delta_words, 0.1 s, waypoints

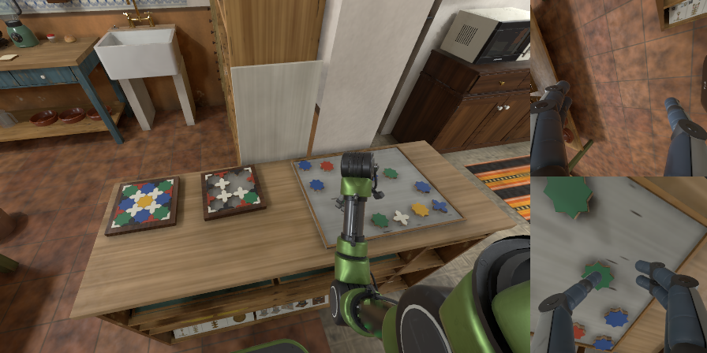R 291 635 465, -2 100 -1, -74 -2 -67, 46, tips 0 -32 145, 12 31 147, -12 31 146. L -509 849 -51, -44 90 4, 89 44 -9, 126, tips 0 75 145, 12 -74 147, -12 -74 146. Base. Head -12 47. Camera 1499, 0 73 68, 100 0 0

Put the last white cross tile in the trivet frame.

R right 100 near 10 cw 16 tipright 1 close 1t500500500i500500500m500500500 L right 0 tipleft 1 close 1t500500500i500500499m500500500 B500500500 E501500
